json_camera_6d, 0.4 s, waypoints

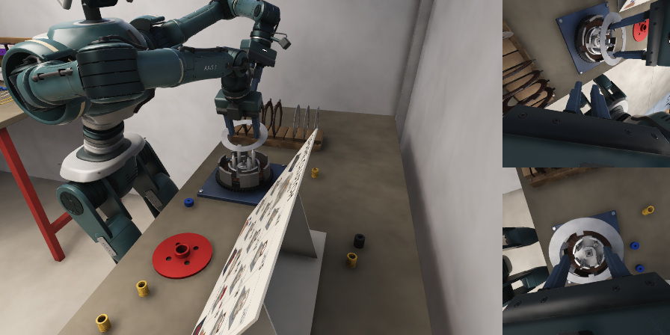R -20 -96 880, 12 67 73, 95 13 -27, 61. L -2 -244 971, -23 96 14, -72 -7 -69, 17. Base. Camera 531, -3 -85 -52
{"right": {"position": [-0.020, -0.096, 0.880], "rotation": [0.281, -0.730, 0.623, 0.953, 0.134, -0.272], "gripper": 0.061}, "left": {"position": [-0.002, -0.244, 0.971], "rotation": [0.655, 0.260, -0.710, -0.720, -0.072, -0.690], "gripper": 0.017}, "base": [0.000, 0.000, 0.000]}

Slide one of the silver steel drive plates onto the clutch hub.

{"right": {"position": [-0.022, -0.054, 0.896], "rotation": [0.298, -0.497, 0.815, 0.954, 0.132, -0.269], "gripper": 0.065}, "left": {"position": [-0.005, -0.251, 1.047], "rotation": [0.182, 0.403, -0.897, -0.972, -0.066, -0.227], "gripper": 0.017}, "base": [0.000, 0.000, 0.000]}
